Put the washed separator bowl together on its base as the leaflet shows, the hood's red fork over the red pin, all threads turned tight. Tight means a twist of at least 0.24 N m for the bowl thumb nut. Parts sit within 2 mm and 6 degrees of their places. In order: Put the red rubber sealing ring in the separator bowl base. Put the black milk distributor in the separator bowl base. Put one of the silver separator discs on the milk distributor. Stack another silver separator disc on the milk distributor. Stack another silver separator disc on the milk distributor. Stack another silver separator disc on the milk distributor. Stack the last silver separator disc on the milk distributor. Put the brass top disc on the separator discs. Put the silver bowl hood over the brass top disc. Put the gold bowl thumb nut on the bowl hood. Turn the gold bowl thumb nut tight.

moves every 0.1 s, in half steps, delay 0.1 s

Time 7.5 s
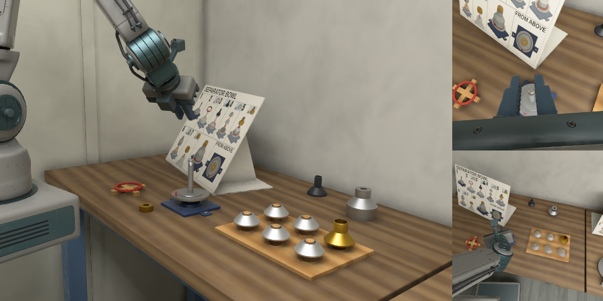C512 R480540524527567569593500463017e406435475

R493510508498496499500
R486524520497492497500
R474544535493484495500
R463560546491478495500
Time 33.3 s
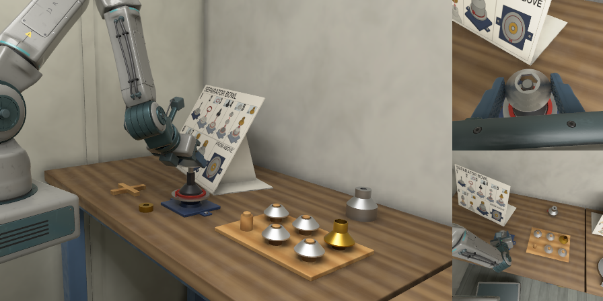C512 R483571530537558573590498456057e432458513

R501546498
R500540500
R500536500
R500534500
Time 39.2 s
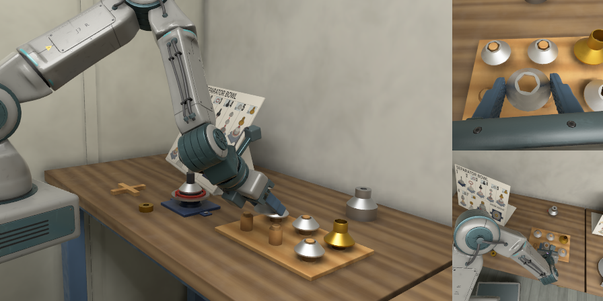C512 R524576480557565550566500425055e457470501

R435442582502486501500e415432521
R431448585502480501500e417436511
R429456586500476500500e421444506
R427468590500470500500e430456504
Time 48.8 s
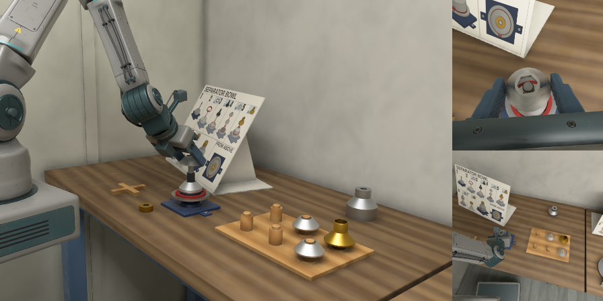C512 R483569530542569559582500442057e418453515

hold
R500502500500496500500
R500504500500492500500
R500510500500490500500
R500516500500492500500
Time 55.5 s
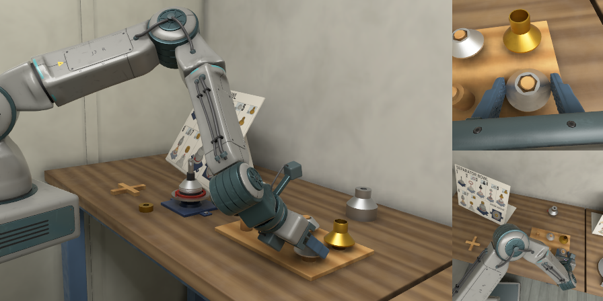C512 R545591454564563544556500417056e477493486

R481444523
R464440544
R448438564500498500500
R438442575500496500500e435428553
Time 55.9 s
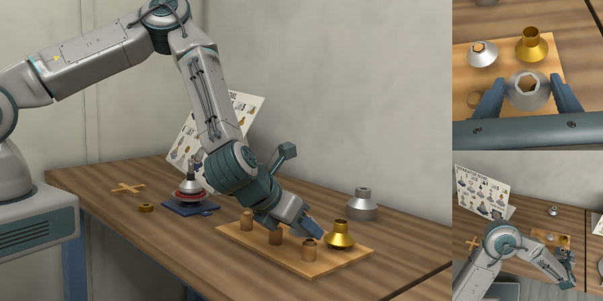C512 R540580459564563544556500417056e469481493

R433446582e428432554
R431448585500494500500e422432548
R430452589500492500500e417434539
R428458588502488501500e415438532
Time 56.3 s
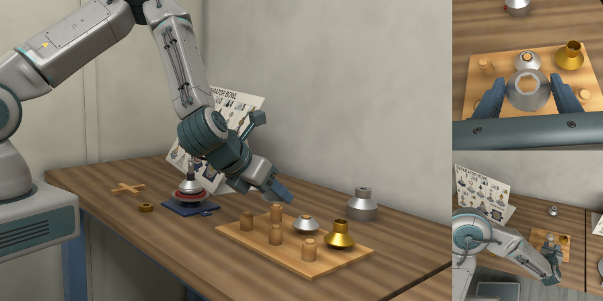C512 R527569476563563545559499419056e453467503

R427466592502486501500e415444526
R424472593500484500500e418448520
R422480594500480500500e422456515
R422486594500478500500e429464512
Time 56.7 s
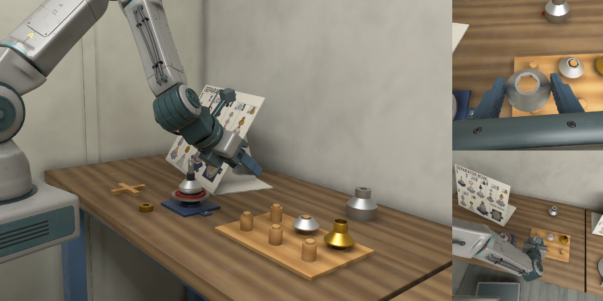C512 R512562495558563551567499425056e436457507

R423492597502476501500e436472510
R420496598500474500500e441476510
R420502598500472500500e445482509
R422504594500472500500e451488511
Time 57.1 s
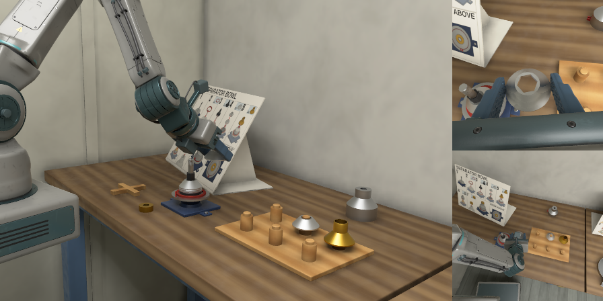C512 R498561512550563560577500436056e426452509

R434520580499476502500e472504524
R449534562500482500500e492520538
R472542534502490501500e512532541
R491536514e520534533
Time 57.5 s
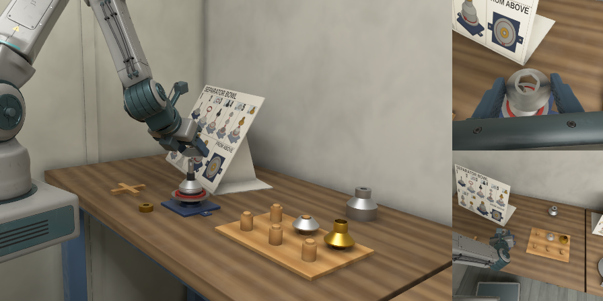C512 R484564528539563567586499450056e420453514

R500522500e516522519
Re508508507
hold
hold
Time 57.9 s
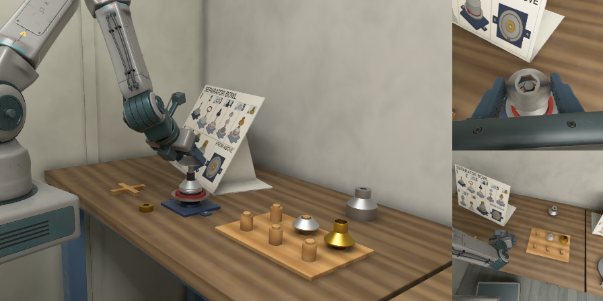C512 R483569530538563568587500451056e423457518

hold
R501510498500502500500
R503520497500504500500
R503536499
R502544501
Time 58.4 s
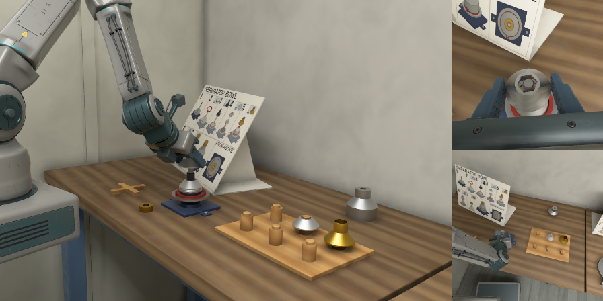C512 R483572529539563567586500450056e425461521

R500538500
R501526498
R498516499
R500516500
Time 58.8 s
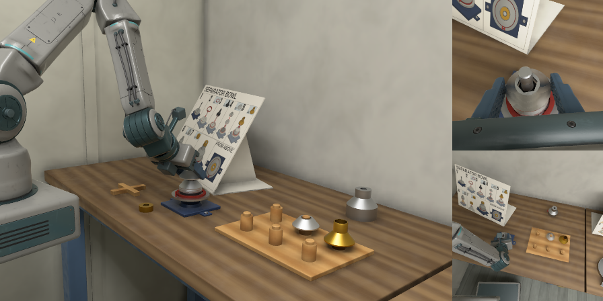C512 R483578529539563567586500450056e429466525

R500520500
R501524498
R501516498
R500504500
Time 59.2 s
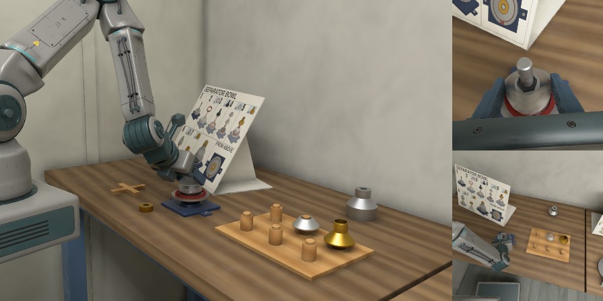C512 R483582529539563567586500449056e432470527

hold
hold
R500500500500500500514
hold
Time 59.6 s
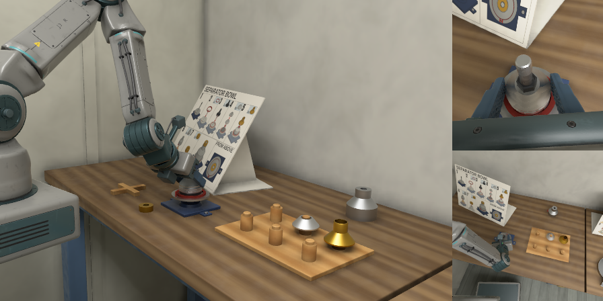C512 R483583529539563567586500449056e432470527

hold
hold
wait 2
R497482497e485484494
R496460494e474462479
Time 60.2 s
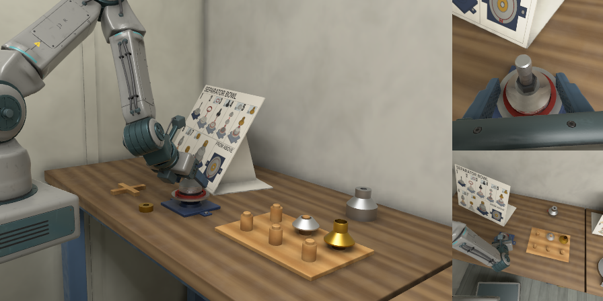C512 R483583529539563567586500449070e431469527

R501428492e456430453
R509406486500502500500e444410428
R519398471497508501500e438404410
R528408455497516501500
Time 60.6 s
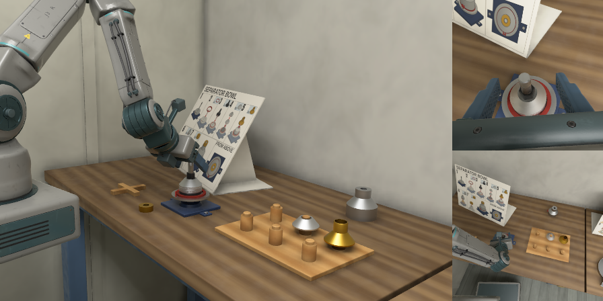C512 R484567527540563567586500449070e421453514

R550444440497528501500
R572480433497536503500
R589506433497540503500
R595514435497540503500e543532527
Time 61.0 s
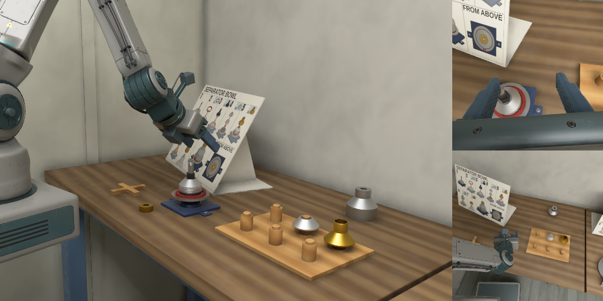C512 R493557517550565558576500435070e418447506

R596522433497538503500e554542533
R598530434497534503500e565550531
R595540435499528502500e578558525
R592548437499522502500e587566518
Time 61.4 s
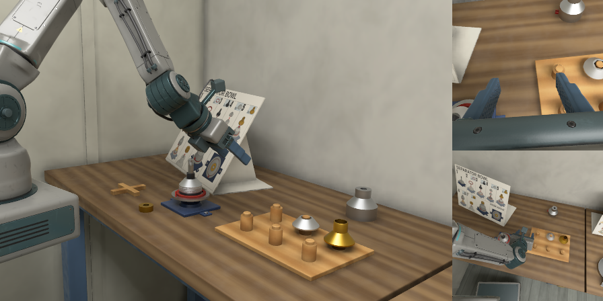C512 R515563502562567540555500416070e433458512

R588556441500514500500e593574509
R585562444498508499500e594578501
R580566447498504499500e591580492
R572562450500504500500e580574485
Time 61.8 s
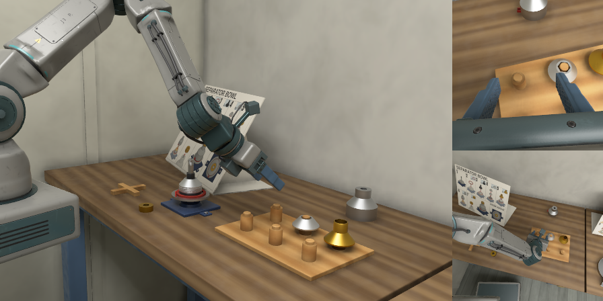C512 R530573491565568535547500412070e447469513

R558548460500504500500
R540532474
R520516486
hold
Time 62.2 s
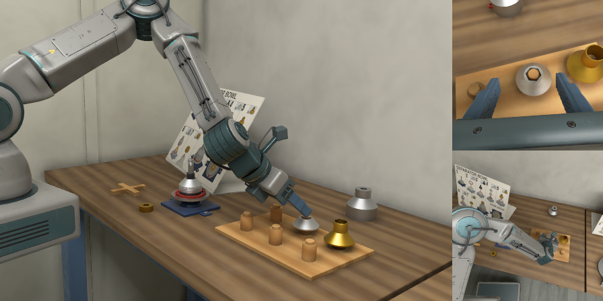C512 R543583482566568533545500411070e461482510

hold
hold
hold
R507506505
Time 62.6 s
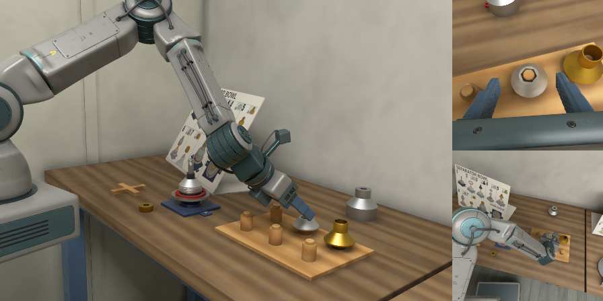C512 R543583482566568533545500411070e461482510

R516514508500498500500
R525524512500496500500
R527532512500496500500
R520532510500496500500
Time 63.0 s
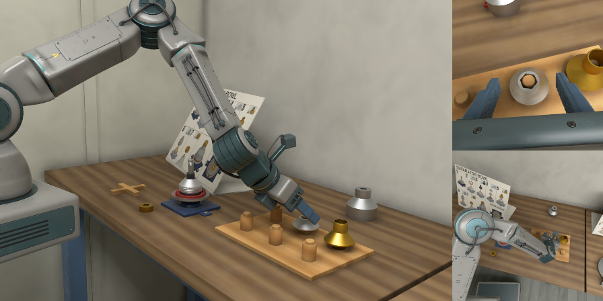C512 R548588484565568534547500411070e464487509

R509526505
R502514501
hold
R500500500
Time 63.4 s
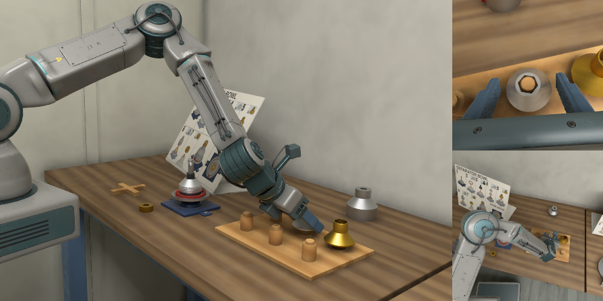C512 R549591485565568535548500412070e466490509

R500500500500500500482
hold
R500500500
hold
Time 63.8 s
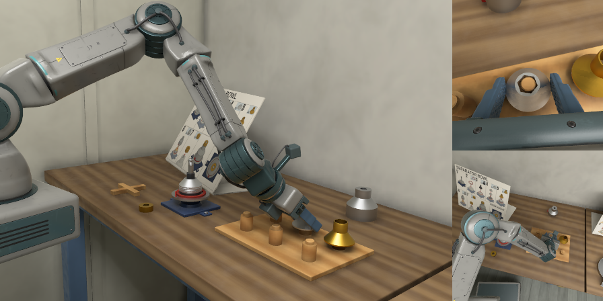C512 R549591485565568535548500412055e466490509

hold
R500500500500500500496
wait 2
R500482500e492490503
R496464500e484476503
R478446513500492500500e474458501
R456440531500482500500e463444503
R436438546500472500500e454438504
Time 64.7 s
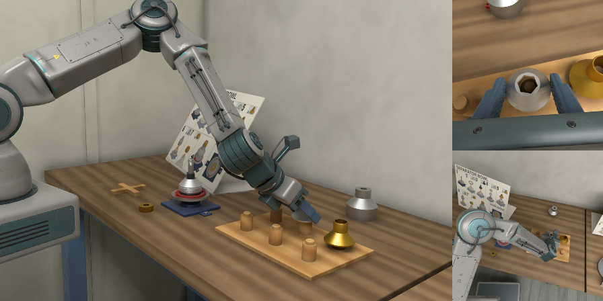C512 R547585486564568536549500413055e463485510

R419442557500464500500e449436504
R413444561500462500500e446438501
R410446564500460500500e442438500
R408452563500460500500e441442497
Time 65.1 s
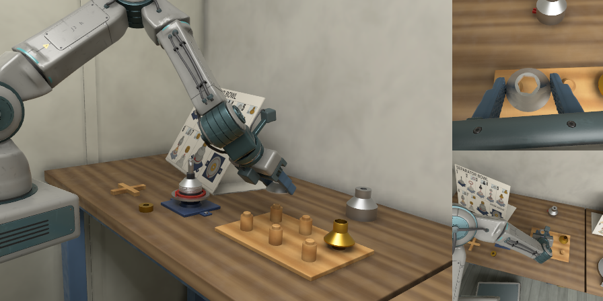C512 R533573496555568549567500426055e453472511

R406456563500460500500e442446495
R405462565499460502500e442452495
R405468565499458502500e446458495
R405478565500458500500e452466497
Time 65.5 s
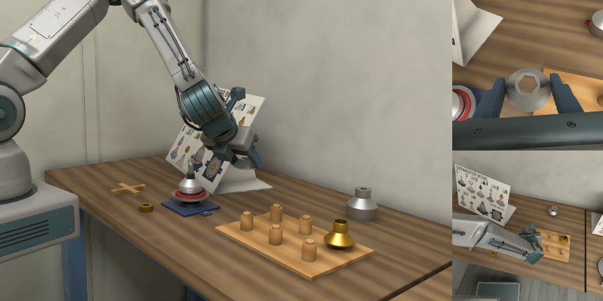C512 R512563511537568563586499449055e438459510

R404488562500458500500e458474499
R404496562499460502500e461480502
R406504561501460503500e466486504
R423520550502466501500e484502513
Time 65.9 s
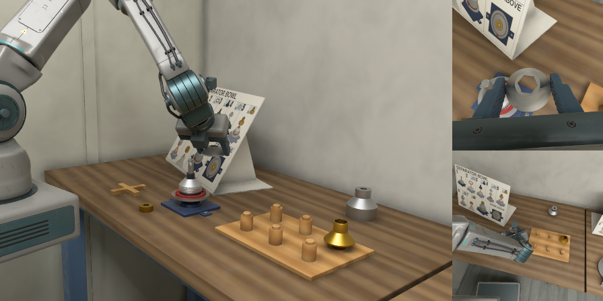C512 R492561523518568571597500476055e429454510

R444536536500474500500e502516522
R469540520500486500500e516524525
R488536508
R498522499
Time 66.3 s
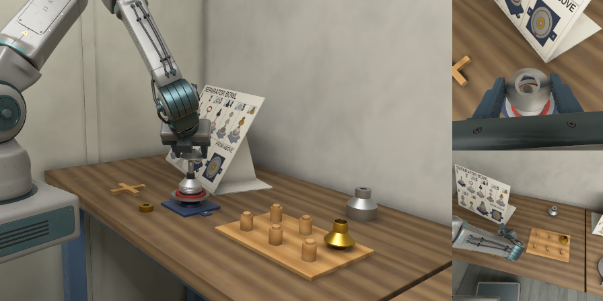C512 R482567530507568573600500491055e431458514

hold
R500500500
hold
hold
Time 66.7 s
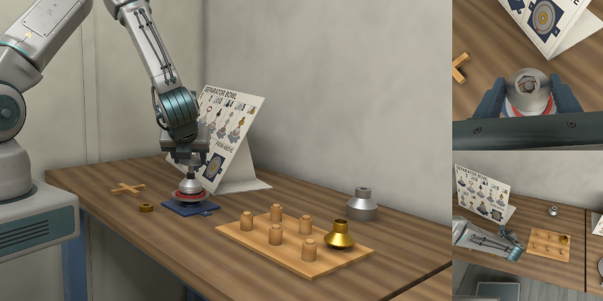C512 R482569530507568573600500491055e432459515

R503504499500504500500
R503508499500506500500
R502524501500506500500
R502536501500506500500
R502542501
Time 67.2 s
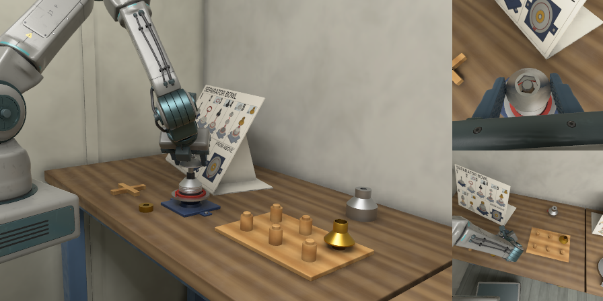C512 R483572530509568573599500488055e434462517

R500536500
R498528499
R501520498
R501516498
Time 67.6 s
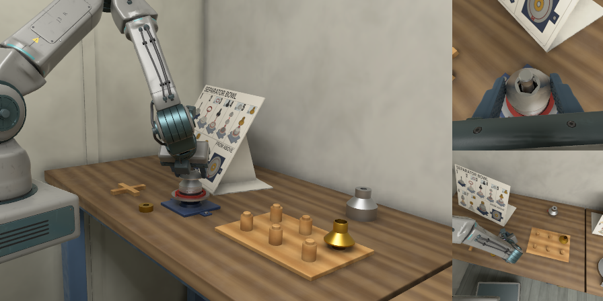C512 R483579530510568573599500486055e438467519

R500516500
R500512500
hold
R500500500
